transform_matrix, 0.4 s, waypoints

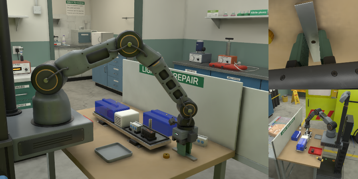R 508 -268 17, 1 0 -100, 100 0 1, 21. Base. Camera -241 -951 513, 57 79 -23, 81 -58 2
matrix: 0.004 1.000 0.007 0.508 1.000 -0.004 0.001 -0.268 0.001 0.007 -1.000 0.017; gripper: 0.021
base: 0.000 0.000 0.000

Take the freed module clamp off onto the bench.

matrix: 0.004 1.000 0.007 0.508 1.000 -0.004 0.001 -0.268 0.001 0.007 -1.000 0.018; gripper: 0.036
base: 0.001 0.000 -0.001
